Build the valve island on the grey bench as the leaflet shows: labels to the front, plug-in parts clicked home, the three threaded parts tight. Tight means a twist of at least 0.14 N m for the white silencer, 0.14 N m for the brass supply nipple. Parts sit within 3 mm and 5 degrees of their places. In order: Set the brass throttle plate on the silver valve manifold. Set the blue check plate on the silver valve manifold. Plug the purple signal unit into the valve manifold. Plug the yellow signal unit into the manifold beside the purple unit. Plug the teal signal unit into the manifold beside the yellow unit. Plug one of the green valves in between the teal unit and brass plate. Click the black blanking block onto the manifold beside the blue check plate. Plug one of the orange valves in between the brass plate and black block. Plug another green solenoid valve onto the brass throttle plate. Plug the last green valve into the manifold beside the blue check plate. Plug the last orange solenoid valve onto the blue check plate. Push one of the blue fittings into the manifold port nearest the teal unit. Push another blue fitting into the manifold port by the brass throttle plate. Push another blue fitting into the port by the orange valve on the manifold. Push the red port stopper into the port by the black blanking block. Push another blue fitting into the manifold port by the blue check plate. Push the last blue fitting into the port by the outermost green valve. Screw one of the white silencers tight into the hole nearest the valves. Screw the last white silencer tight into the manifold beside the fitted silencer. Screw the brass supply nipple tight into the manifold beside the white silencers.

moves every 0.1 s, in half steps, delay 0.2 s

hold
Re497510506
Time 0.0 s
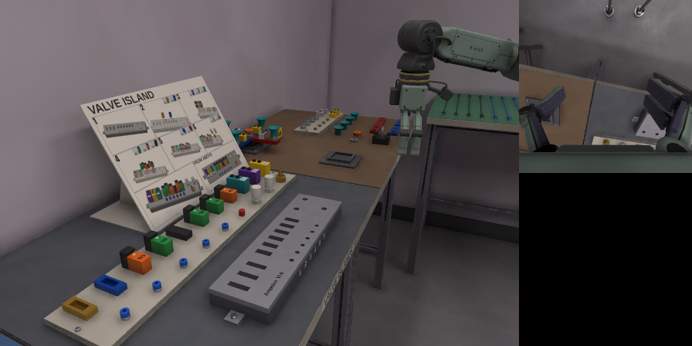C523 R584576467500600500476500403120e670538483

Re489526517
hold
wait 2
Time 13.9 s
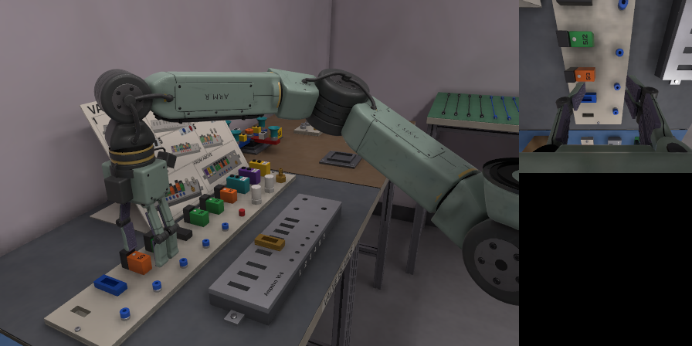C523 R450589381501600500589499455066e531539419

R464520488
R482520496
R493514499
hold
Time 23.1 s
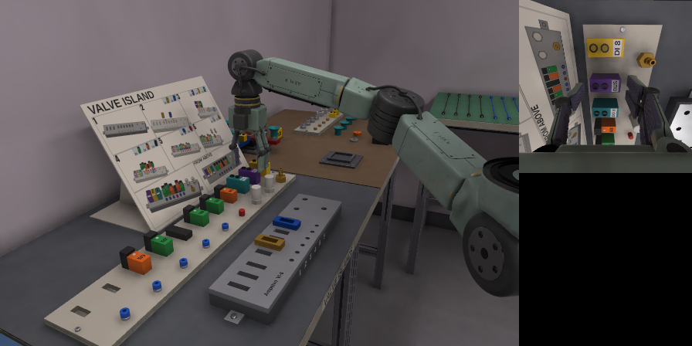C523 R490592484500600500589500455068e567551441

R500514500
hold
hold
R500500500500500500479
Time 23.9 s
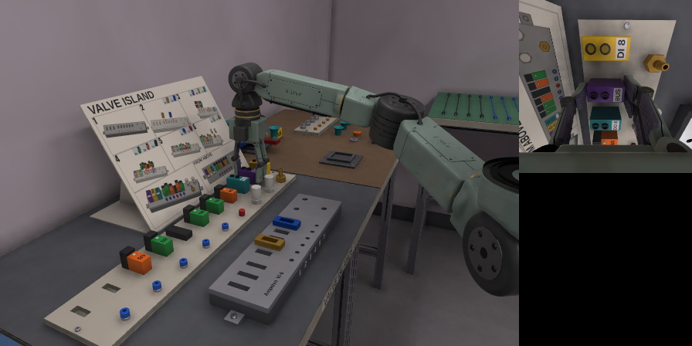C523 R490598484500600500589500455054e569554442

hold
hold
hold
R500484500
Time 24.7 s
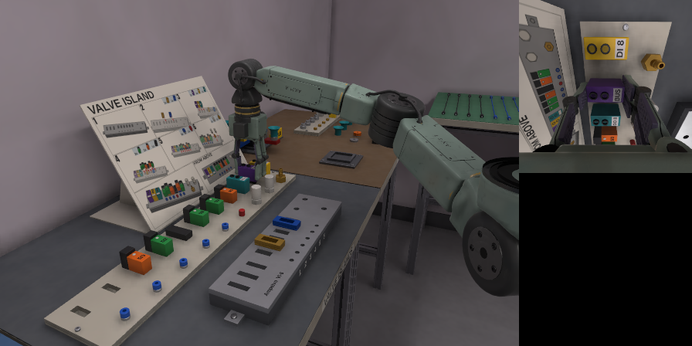C523 R490593484500600500589500455053e567551441

R500448434
R500464413
R499476402
R499484398
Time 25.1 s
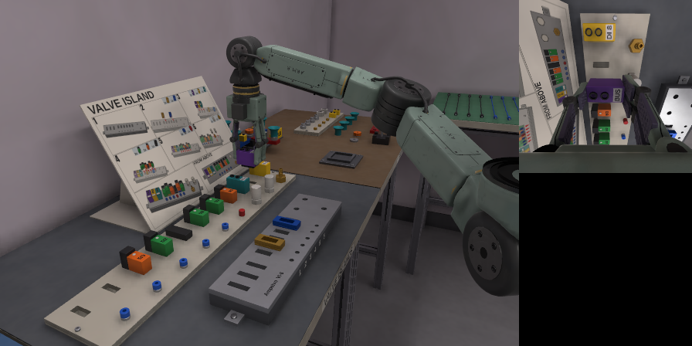C523 R490580473500600501589501455053e572544440

R499490398e516496500
R499496398
R499502398
R499504395
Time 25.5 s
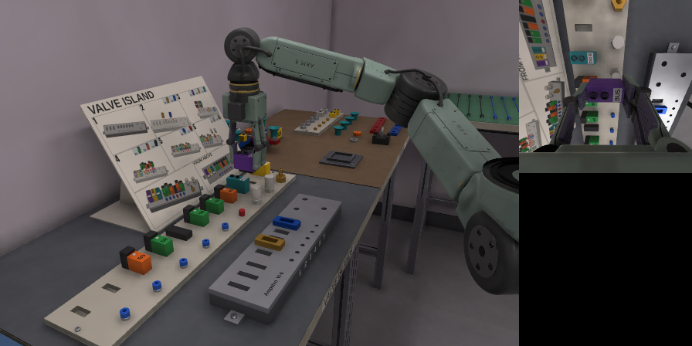C523 R490577453500600501589501455053e576542439

R498504394
R498506394
R498510396
R498512396
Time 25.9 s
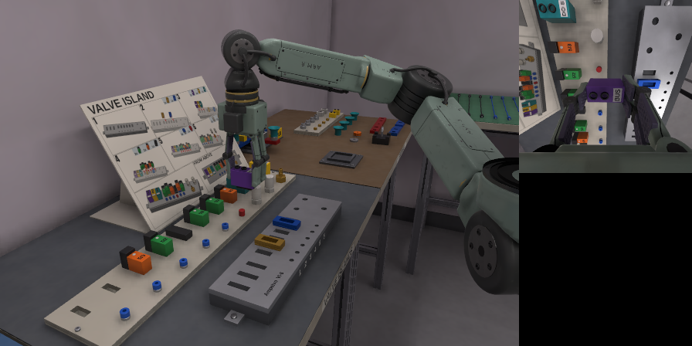C523 R490578428500600501589501455053e577539438

R498512396
R499514395e471492493
R498516396e466494492
R499518398e462492489
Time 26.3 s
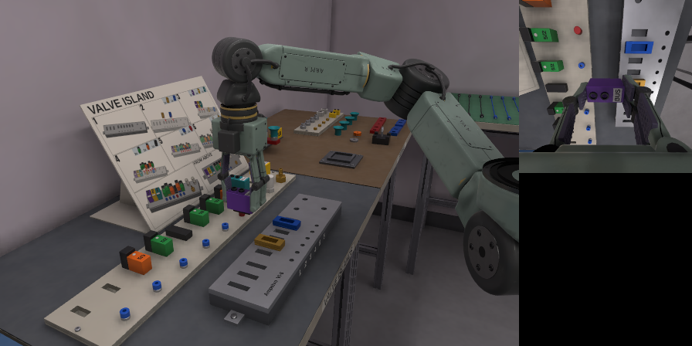C523 R490580405500600501589500455053e572536436

R498518401
R499518411
R500520425
R499520444e464514497
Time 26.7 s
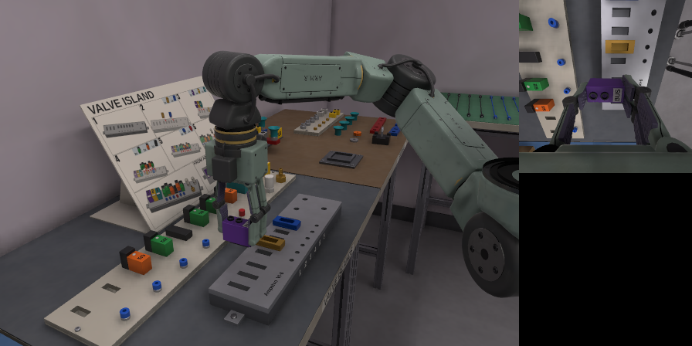C523 R490584384500600501589500455053e563533433

R498518455e462534505
R499516473e473528506
R500514488
hold
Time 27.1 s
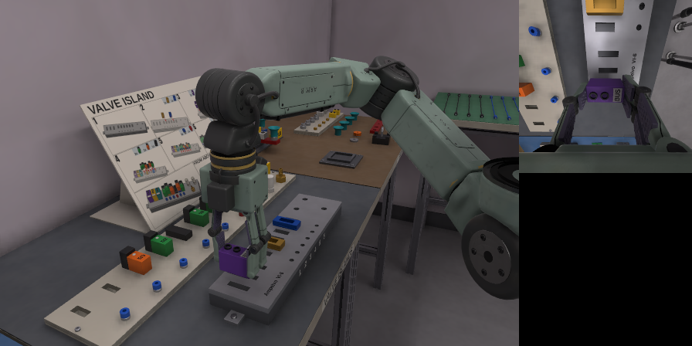C523 R489588373500600500589500455053e557536432

hold
R500500500
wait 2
R500504500
R500508500
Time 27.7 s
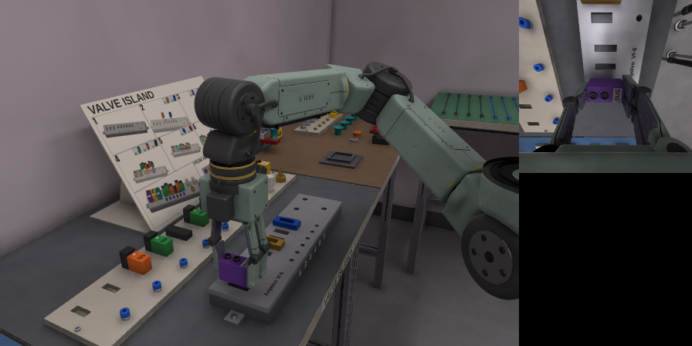C523 R490590371500600500589500455053e555538433

R500510500
R500510500
R500510500
R500514500
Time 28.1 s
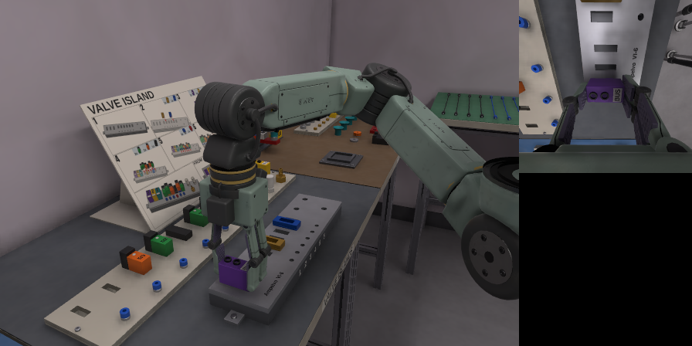C523 R490592371500600500589500455053e555538433

R500514500
R500518500
R500520500
hold
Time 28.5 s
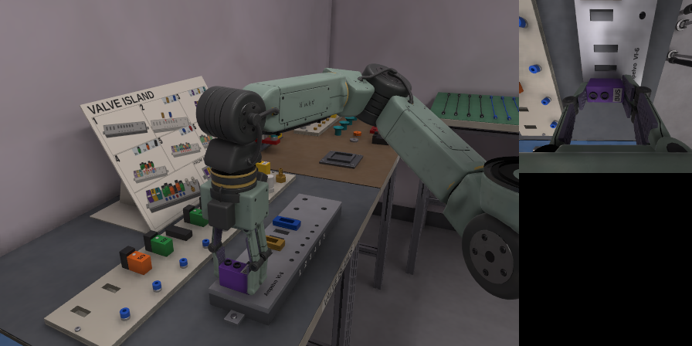C523 R490593371500600500589501455053e555539433

R500508500
R500498500
R500496500
hold
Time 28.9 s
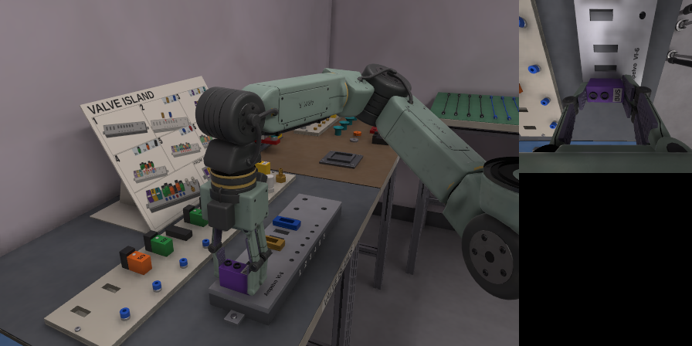C523 R490593371500600500589500455053e555539433

hold
R500496500500500500510
hold
hold
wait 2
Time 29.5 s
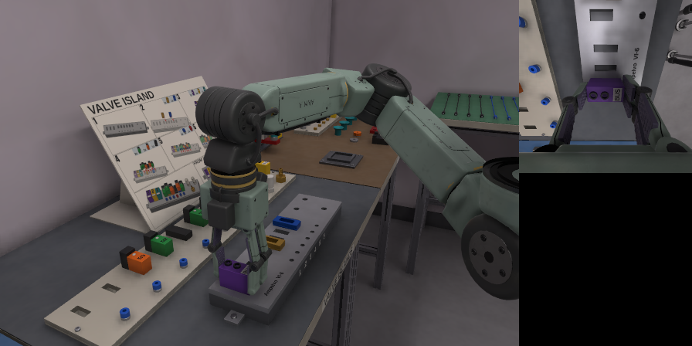C523 R490593371500600500589500455057e555538433

hold
R500490500
R500474500
R500458504
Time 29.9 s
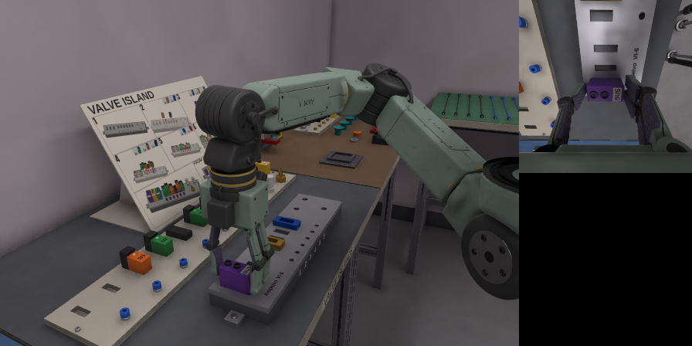C523 R490592371500600500589500455063e555538433

R501450513
R502452533e521496505
R504462562e533508514
R506472586e546514521
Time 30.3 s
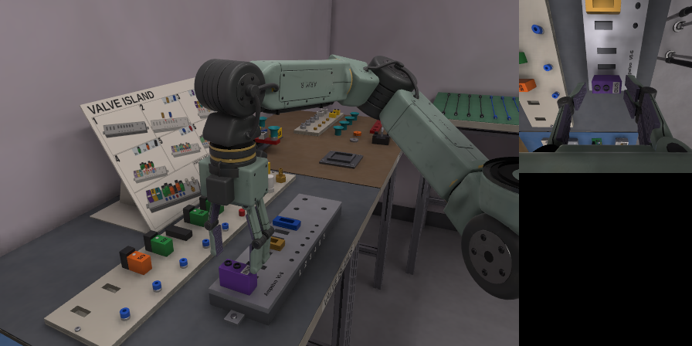C523 R490582375500600500589500455063e558535432

R507482599
R507488604500500500505
R507492604
R507496604
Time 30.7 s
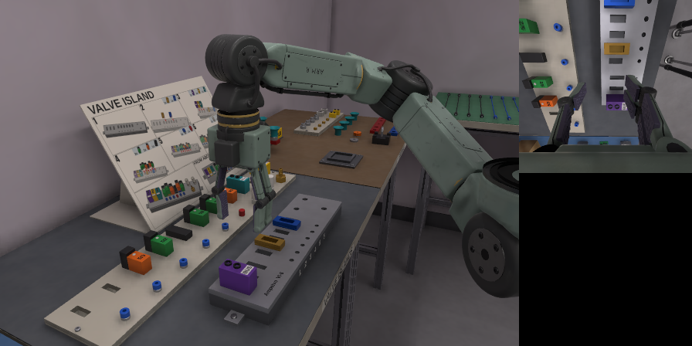C523 R491577392500600500589500455063e566538436

R507500604e530522513
R507502604
R506504602
R508504605e526498502
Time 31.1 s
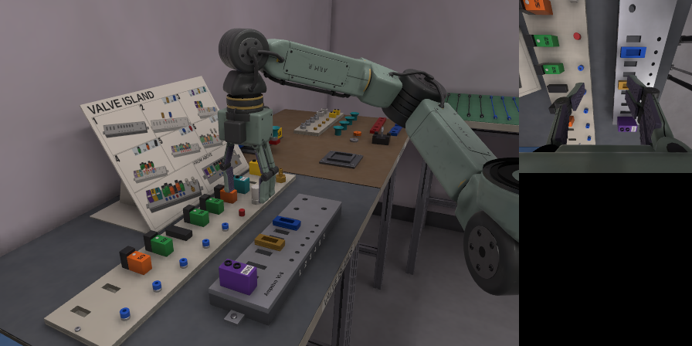C523 R493577418500600499589500455068e576543440

R507506604e523486496
R508506605e515492499
R507506604
R506508606
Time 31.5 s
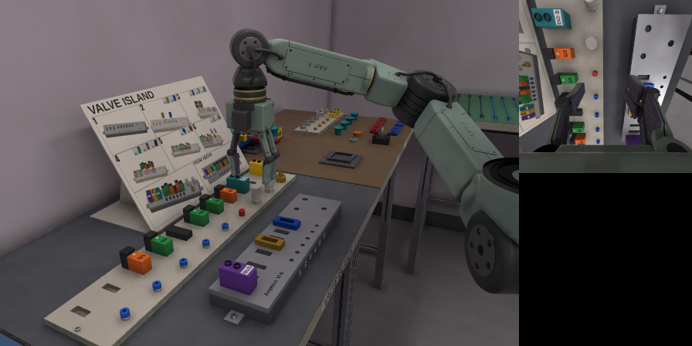C523 R494578441500600499589499455068e581543440

R506510602
R506512602
R507514604
R505514600
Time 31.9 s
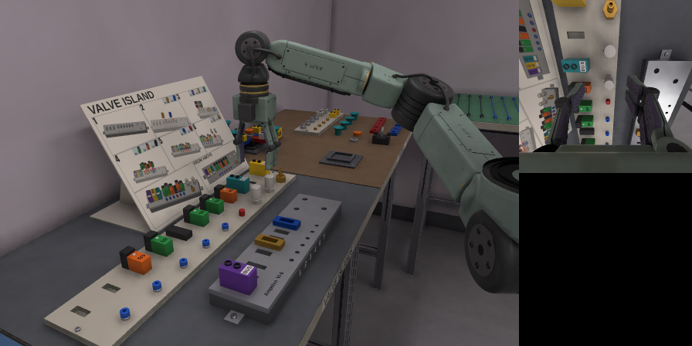C523 R496579461500600499589500455068e580545441

R504514598
R503514592
R502516583
R503516567
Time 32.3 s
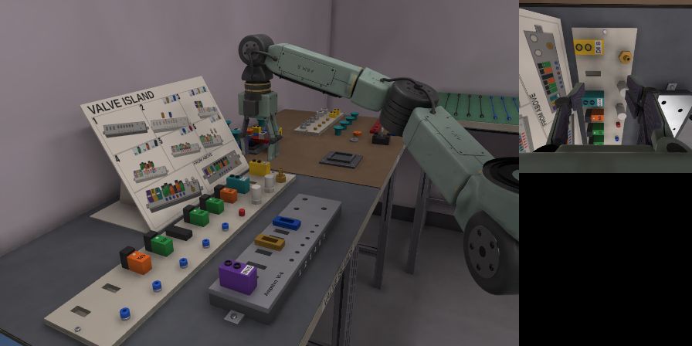C523 R497582483500600498589499455068e573547441

R502516554
R500516537
R497516520
R497510506
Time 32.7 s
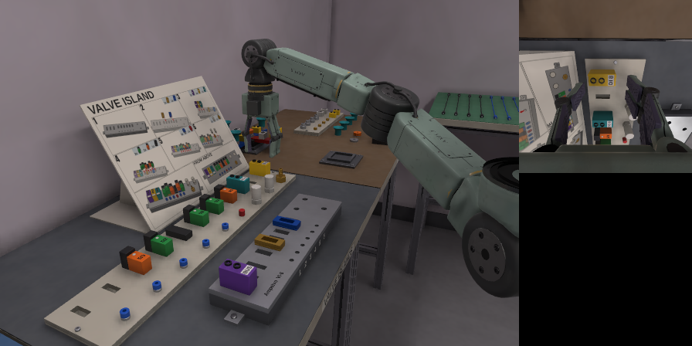C523 R498586498500600499589500455068e562549439

R498504501
hold
hold
R497520499
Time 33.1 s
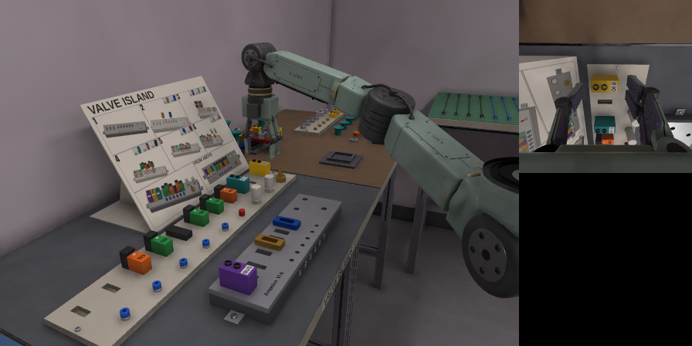C523 R498588499500600500589500455068e562550440

R497540499500500500497
R498546501
R500538500500500500497
R500524500
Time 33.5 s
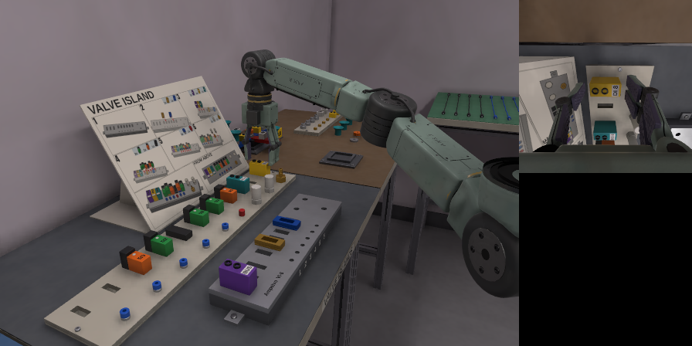C523 R498595499500600500589500455065e564553441

R500514500
R500506500
hold
hold
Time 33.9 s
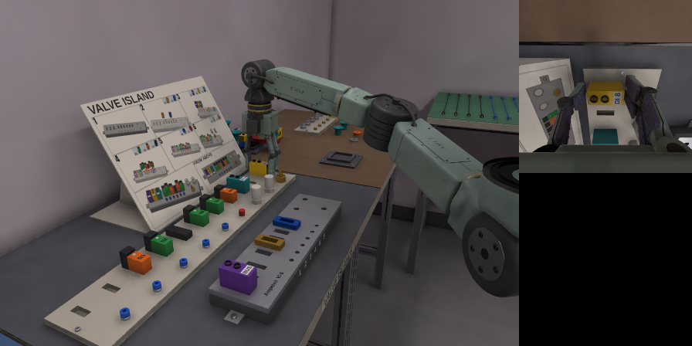C523 R498598499500600500589500455064e565555442

R500500500500500500480
hold
hold
hold
hold
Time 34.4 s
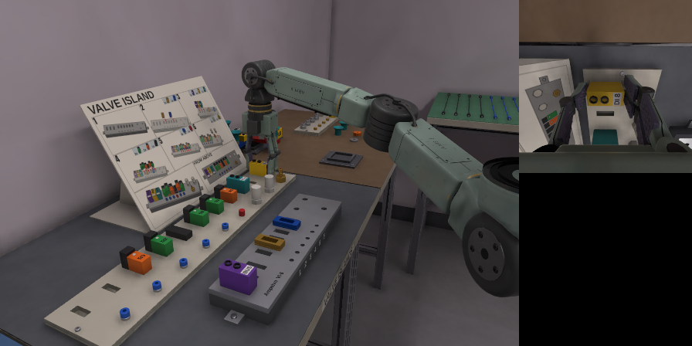C523 R498598499500600500589500455054e565555442

hold
hold
hold
hold
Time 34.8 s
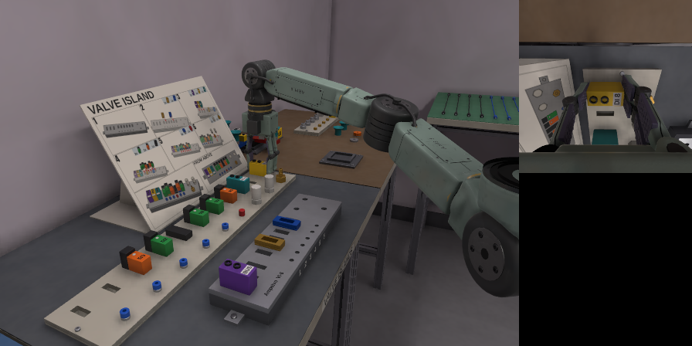C523 R498598499500600500589500455053e565555442

hold
R500482500
R499462498
R498446483
R500440466
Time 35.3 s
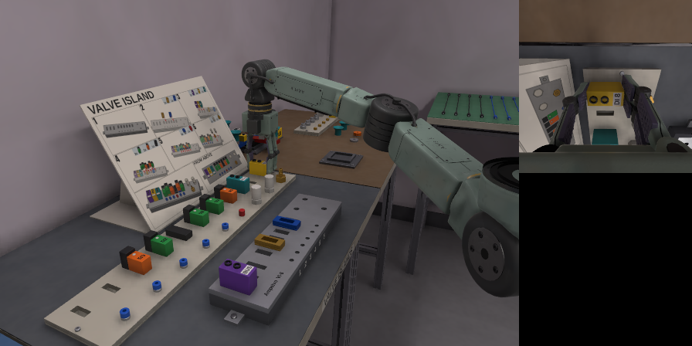C523 R498597499500600500589500455053e565554441

R498442439
R498452417
R497464403
R497474399e539488501
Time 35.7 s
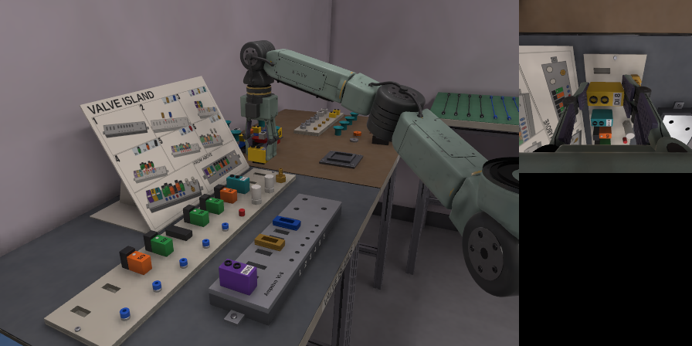C523 R497585491500600500589500455053e568548440

R496482397e535498501
R497486395
R497490395
R496492393
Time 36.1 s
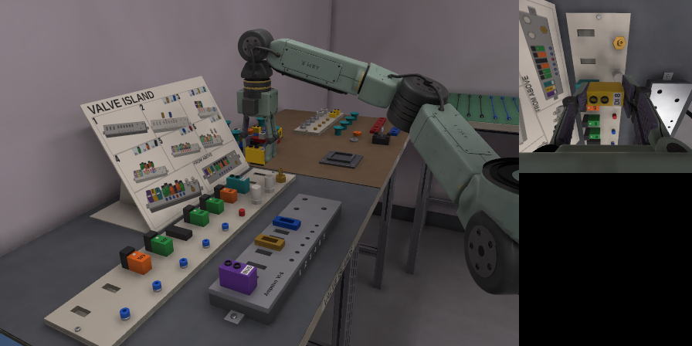C523 R497578470500600501589501455053e578545441

R494494394
R495496395
R496500393
R494502394
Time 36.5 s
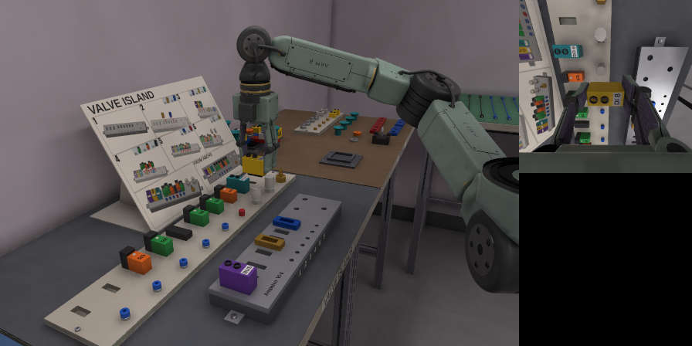C523 R496576447500600501589501455053e582542440

R494502394
R494502394
R496506393e476488493
R495508395e471490493
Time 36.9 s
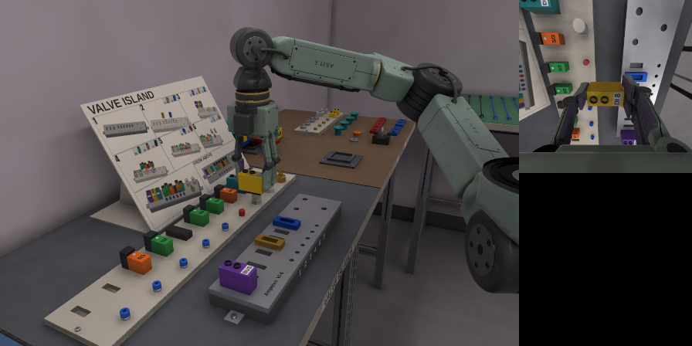C523 R495577424500600501589500455053e581539439

R495508395e466488492
R495510395e462484489
R495512407e464486488
R497512424
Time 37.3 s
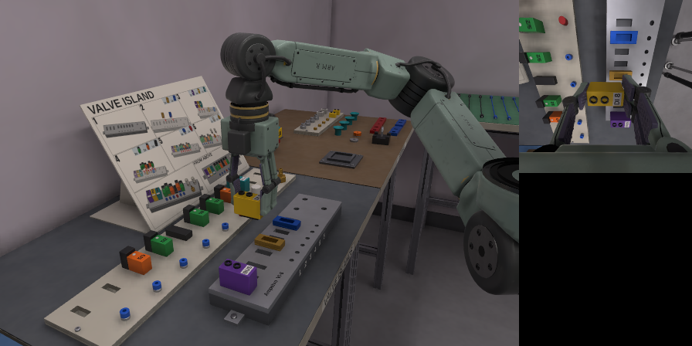C523 R494578398500600501589500455053e573535436

R498514437
R496514452
R498514471
R499512487
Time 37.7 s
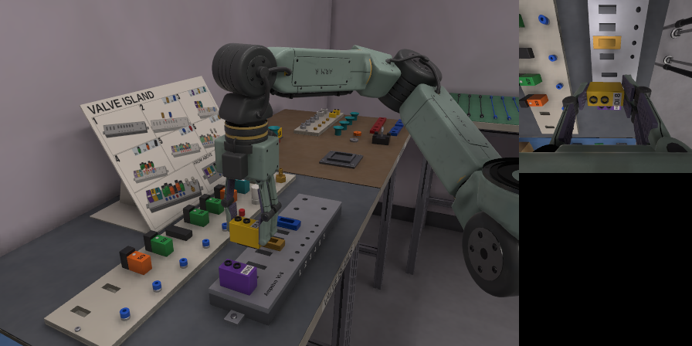C523 R494581383500600500589500455053e568532434

R500508496
hold
hold
hold
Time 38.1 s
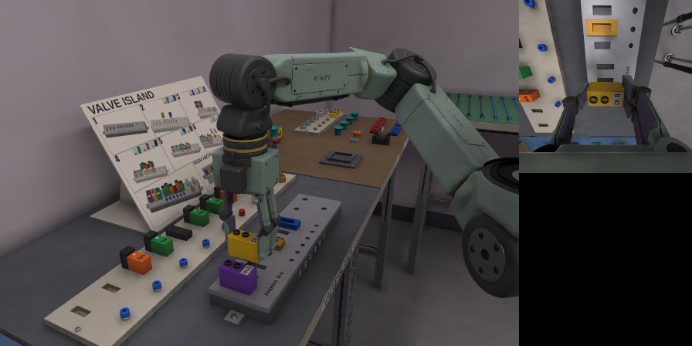C523 R494584379500600500589500455053e566532433

R501510502
R501522502
R498528501
R498526501
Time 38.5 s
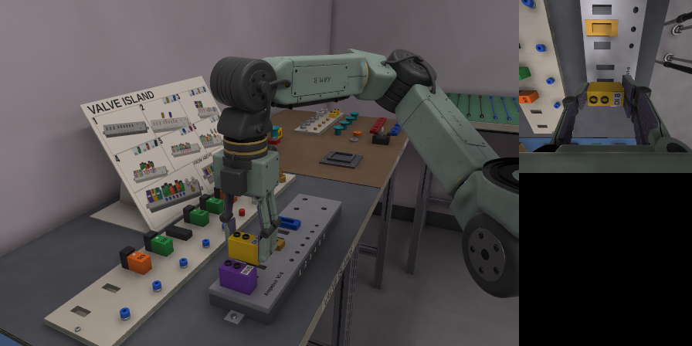C523 R494585379500600500589500455053e566533433

R500522500
R502514499
R500510500
R500510500
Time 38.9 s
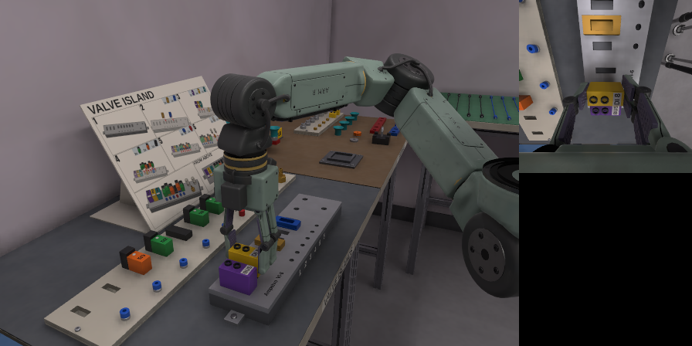C523 R494591379500600500589500455053e565535434

R500512500
R500516500e496512505
R500514500
R500518500
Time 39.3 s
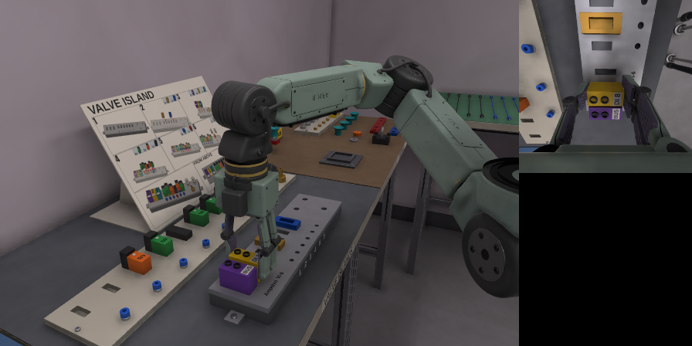C523 R494593379500600500589500455053e565536435

hold
hold
R500508500
R500498500
R500496500
